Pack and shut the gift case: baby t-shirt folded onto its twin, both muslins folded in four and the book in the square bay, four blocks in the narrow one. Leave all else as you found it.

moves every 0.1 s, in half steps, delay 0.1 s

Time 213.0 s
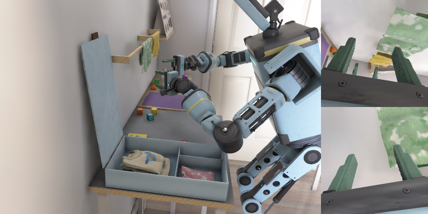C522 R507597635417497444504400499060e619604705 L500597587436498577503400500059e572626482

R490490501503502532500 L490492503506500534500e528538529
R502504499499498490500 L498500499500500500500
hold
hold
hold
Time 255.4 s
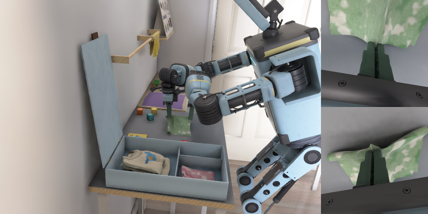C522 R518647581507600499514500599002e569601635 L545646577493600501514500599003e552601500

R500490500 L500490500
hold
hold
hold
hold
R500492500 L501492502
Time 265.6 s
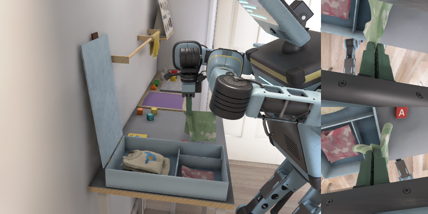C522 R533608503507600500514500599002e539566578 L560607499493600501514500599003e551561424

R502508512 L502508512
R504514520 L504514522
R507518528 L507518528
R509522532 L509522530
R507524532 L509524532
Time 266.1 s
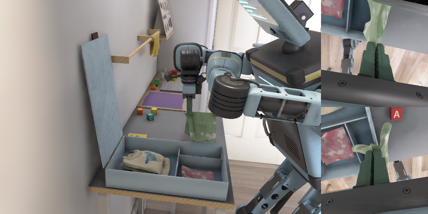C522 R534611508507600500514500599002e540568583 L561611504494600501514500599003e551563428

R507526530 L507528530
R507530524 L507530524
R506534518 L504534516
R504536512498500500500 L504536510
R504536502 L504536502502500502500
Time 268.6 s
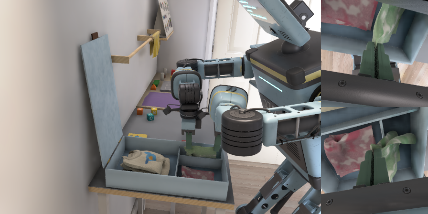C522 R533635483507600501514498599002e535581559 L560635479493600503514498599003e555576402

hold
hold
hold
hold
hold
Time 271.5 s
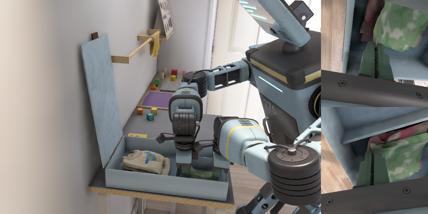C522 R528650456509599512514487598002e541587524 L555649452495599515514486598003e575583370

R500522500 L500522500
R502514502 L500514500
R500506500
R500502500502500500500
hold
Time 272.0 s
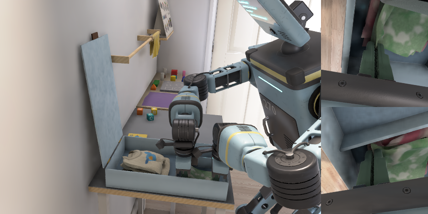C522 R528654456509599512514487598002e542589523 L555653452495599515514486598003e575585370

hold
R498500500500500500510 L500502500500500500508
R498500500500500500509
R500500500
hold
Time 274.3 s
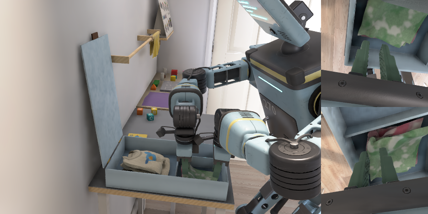C522 R528641456508599511514488598018e540583525 L555640452495599512514488598018e573579370

R500482500 L500482500
R500492500 L500492500
hold
L500500500
hold
R498498500 L500498500
R496490504498500500500 L502490496498500502500
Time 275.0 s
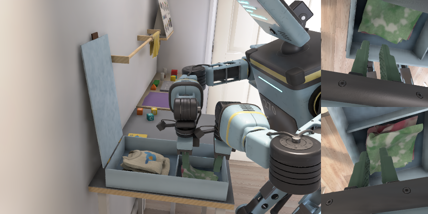C522 R528637456508599510514489598018e539580526 L555636452495599512514489598018e573576370

R492480512 L504480490
R483466526496500500500 L508464480498502500500e514472486
R477458538494500500507 L509454472496502500500e520464480
R473462551494500504500 L509456468
R471472559496498508514 L509466464498500498500
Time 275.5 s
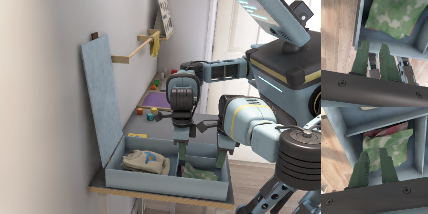C522 R525629461508599506514493599020e537577533 L557628448494599510515491598018e576571367

R469484567496498510500 L505476460496500498500
R470492573496500512509 L503482458496500498500
R470498577496500512500 L501486460498500496500
R470500579498500510509 L501488460496500496500
R468500577498500510500 L499490460
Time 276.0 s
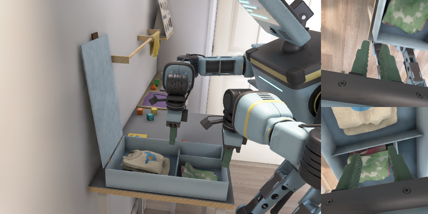C522 R517625480498600502514498599043e534574554 L558622437496600508515493599018e585567360

R470502577498498512509 L499490462496500498500
R470506577500498510500 L499494466
R468508577500498508510 L497496470496500498500
R468510577500498510500 L495496472496500498500
R468512577502498510509e519496562 L495496474496500498500
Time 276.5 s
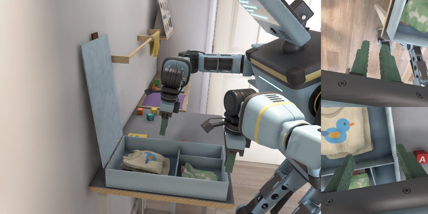C522 R507626504487599501513501599071e539575578 L558619426498600504515497599018e593567355

R470512575502498510500e521494560 L497498474496500498500e516492492
R468510575502498510510 L497498474496500498500
R466514573500498508500 L495498474496500498500
R463522567500498508509 L495498474
R459530559502498506500 L497498476498500500500
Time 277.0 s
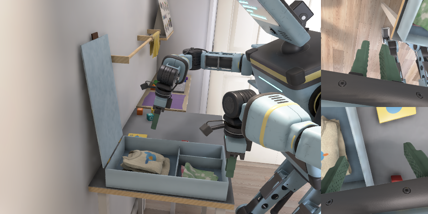C522 R498630525478598502511501599097e545575593 L557619419500600500515500599018e597566353

R457538551502498504508 L498500478
R455544543 L496500480
R457546537500498502503 L496500482
R467536527 L498500486
R480522516500500502500 L500500492
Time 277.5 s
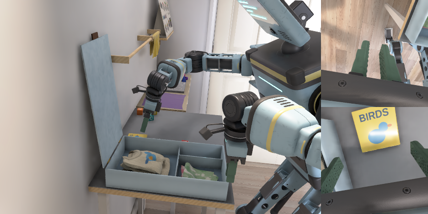C522 R486641537475597502509500600110e547580596 L556619414499600500515500599018e601566351

R492510506 L500500496
R498502502
hold
hold
R498504500
R494510500
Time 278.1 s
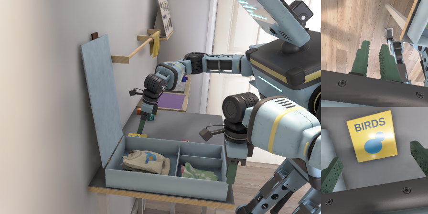C522 R484643539474597502509500600110e547581596 L556619413499600500515500599018e601567351

R492518498
R488526498
R486530500
R486530498
R488530498
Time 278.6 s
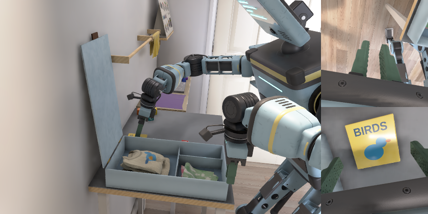C522 R482649539475597502509500600110e547583594 L556619413499600500515500599018e601567351

R490532500
R490532500e496508490
R492530500
R496520500
R498512500
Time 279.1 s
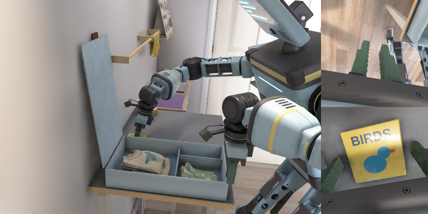C522 R479658539474597502509500600110e545587591 L556619413499600500515500599018e601567351

hold
R500504500
hold
R500500500
R500498500500500500488
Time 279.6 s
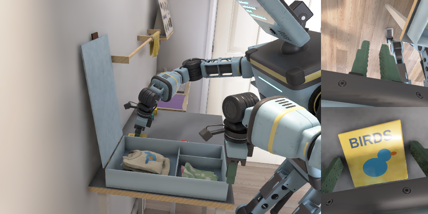C522 R479659539474597502509500600110e545588590 L556619413499600500515500599018e601567351

hold
hold
hold
R500500500500502500491
hold
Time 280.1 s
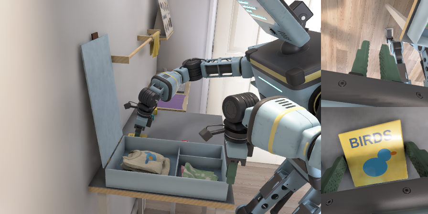C522 R479659539474597502509500600090e545587590 L556619413499600500515500599018e601567351

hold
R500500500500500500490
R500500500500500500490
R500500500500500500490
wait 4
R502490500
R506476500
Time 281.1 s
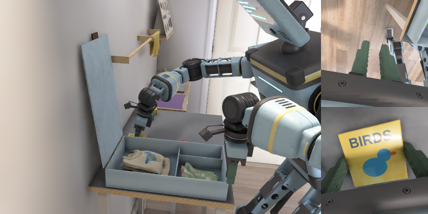C522 R479659539474597503510500600089e545587591 L556619413499600500515500599018e601567351

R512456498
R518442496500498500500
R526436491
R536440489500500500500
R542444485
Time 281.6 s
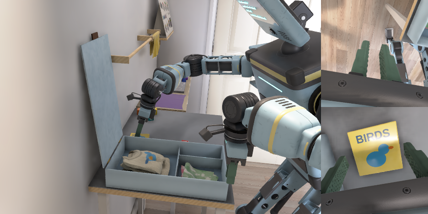C522 R483647538474597502509500600090e546582594 L556619413499600500515500599018e601567351

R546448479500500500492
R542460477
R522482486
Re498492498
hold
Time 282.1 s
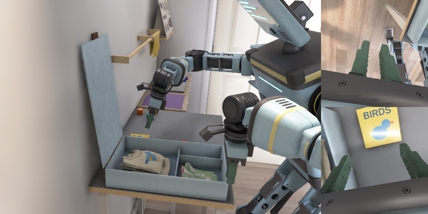C522 R493635533473596502509500600078e547577597 L556619413499600500515500599018e601567351

hold
hold
R496504502500500500503
R492510504500500498514
R486520508500500496500
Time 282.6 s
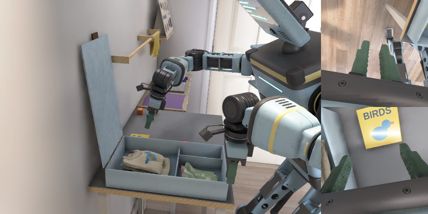C522 R492636533474597502509500600092e547577597 L556619413499600500515500599018e601567351

R480528510500500494512
R476534512500500492500
R474534513500500492506
R476534510500500494500
R478536510500500494500
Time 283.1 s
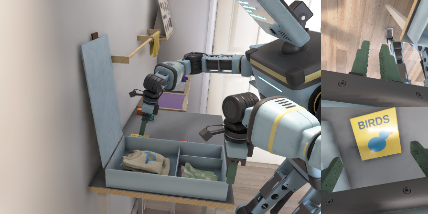C522 R486644536480598502509500600110e546580594 L556619413499600500515500599018e601567351

R482538508498500492500
R486540504498500490500
R488540504500500492500
R492538502
R496530502
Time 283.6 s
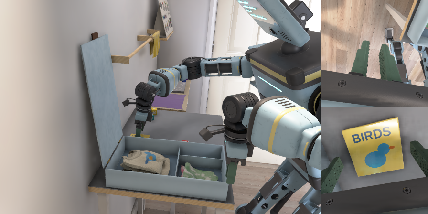C522 R482656538488599501509500600110e544586588 L556619413499600500515500599018e601567351

R498518500
hold
hold
R500500500
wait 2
R500502500
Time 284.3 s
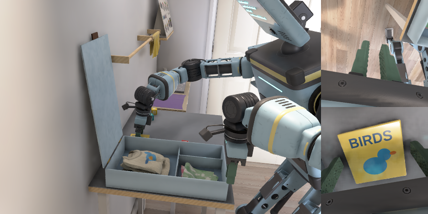C522 R482658538487599501509500600110e544588588 L556619413499600500515500599018e601567351

hold
R500504498
R500504500
R502504500
R500504500
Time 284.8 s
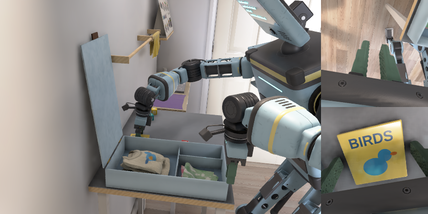C522 R482659538487599501509500600110e544588588 L556619413499600500515500599018e601567351

R500504500
R500504500500500498500
R500504500
R500504500
R500504500
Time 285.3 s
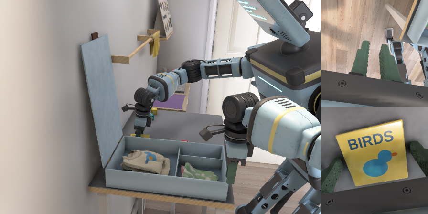C522 R482660538488599501509500600110e544589587 L556618413499600500515500599018e601567351

R500506500
R500500500
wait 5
R500500500500500500488
hold
hold
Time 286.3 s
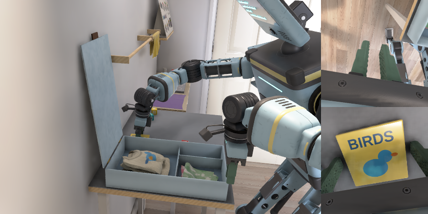C522 R482660538488599501509500600098e544589587 L556619413499600500515500599018e601567351

hold
R500500502500500500491
hold
R500500500
R500500500500500500490
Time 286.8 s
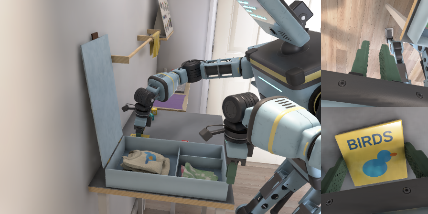C522 R482660538488599501509500600090e544589587 L556619413499600500515500599018e601567351

R500500500500500500490
R500500500500500500490
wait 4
R500498500
R500494500
R500486500
R502482498
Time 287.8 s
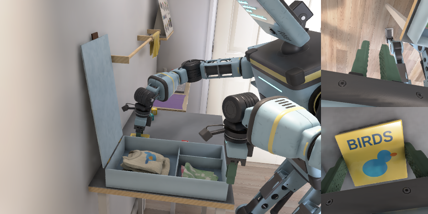C522 R482659538488599501509500600089e544588588 L556619413499600500515500599018e601567351

R502480498
R502480498
R502480500500502502500
R502482500
R500486500500500500500
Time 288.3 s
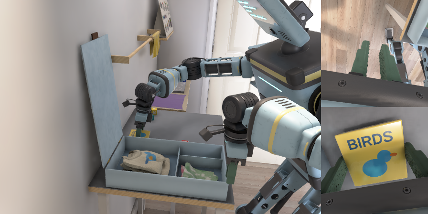C522 R482654538487599501510500600089e544586589 L556619413499600500515500599018e601567351

R500490500
hold
hold
hold
R504492500
R512484498
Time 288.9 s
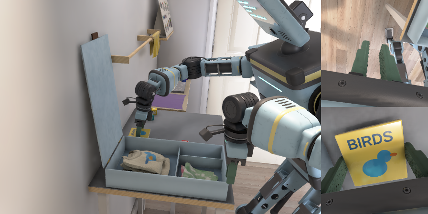C522 R483652538488599501509500600089e544585590 L556619413499600500515500599018e601567351

R522472498
R532462495
R540456493
R544456491
R546460489
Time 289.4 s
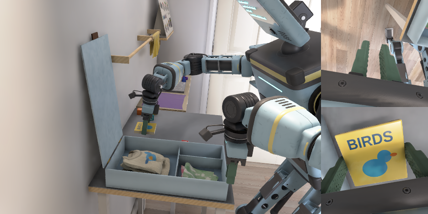C522 R492642536487599501509500600089e547581595 L556619413499600500515500599018e601567351

R546464487
R546468481
R543474473
R537480463
R535486457e488490482
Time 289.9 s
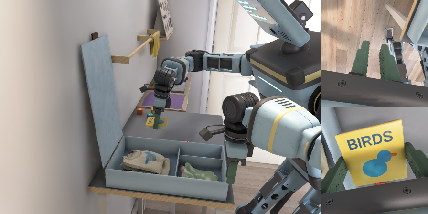C522 R503634531487599501510500600089e548578597 L556619413499600500515500599018e601567351

R533490451
R531492447500502500500
R529492447
R529492447
R529492445498502498500
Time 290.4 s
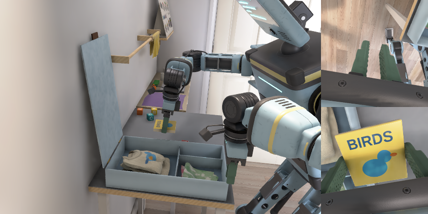C522 R511632517487599501510500599089e543577590 L556619413499600500515500599018e601567351

R529494447
R531496447500502500500
R533496447
R533498447
R533500447e487496452
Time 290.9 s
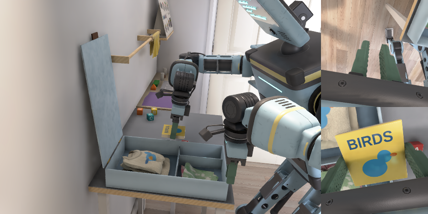C522 R521630500488599501512500599089e538578576 L556619413499600500515500599018e601567351

R533500449500502500500e487496452
R531500449e489500450
R533504449e491504450
R533500447
R533502447500502500500
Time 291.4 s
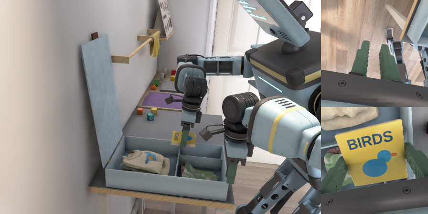C522 R530631486488599501513500599089e535578562 L556619413499600500515500599018e601567351

R533502449
R533504449
R531508451
R531514453
R529524457
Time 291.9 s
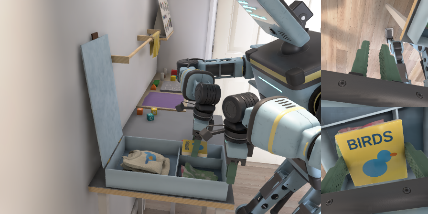C522 R539633472488599502514500599089e535580547 L556619413499600500515500599018e601567351

R525534467
R519544476
R512550486
R506550492
R502538498
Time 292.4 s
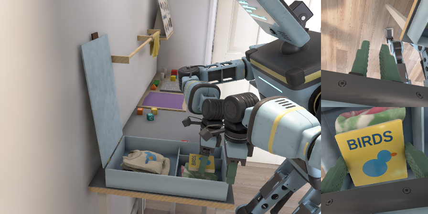C522 R543644466488599502514500599089e536585541 L556619413499600500515500599018e601567351

R500524500
hold
R500502500500502500500
R500500500
hold
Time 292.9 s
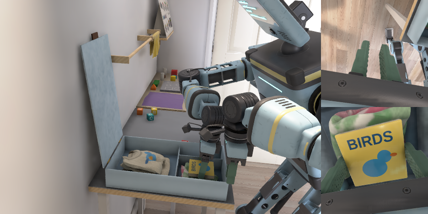C522 R543648466488599502514500599089e537588540 L556619413499600500515500599018e601567351

hold
R500502500
R500506500
R500508500
R500508500
R500508500
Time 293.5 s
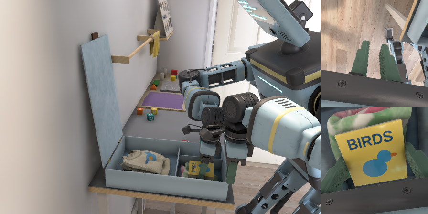C522 R543650466488599502515500599089e537589540 L556619413499600500515500599018e601567351

R502510500
R502510500
R500508500
R500508500
R500508500
